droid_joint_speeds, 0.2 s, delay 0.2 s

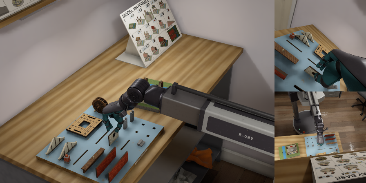R joints 13 94 120 -2 -57 3, 742 -156 933, -1 0 -100, 96 -28 -1, 17, tips 15 31 122, 24 63 123, 6 64 123, -9 31 78, -18 32 70. Torso joints 592. Base. Camera 336 1049 1954, 20 -80 -56, -97 -24 -2

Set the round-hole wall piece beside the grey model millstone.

[0.01, -0.11, -0.002, 0.01, 0.11, -0.01, 0.82, 0.000, 0.000, 0.000, 0.000, 0.000, 0.000, 0.000, 0.000, 0.000, 0.000, 0.000, 0.000, 0.000, 0.000, 0.000, 0.000, 0.000, 0.000, 0.00]
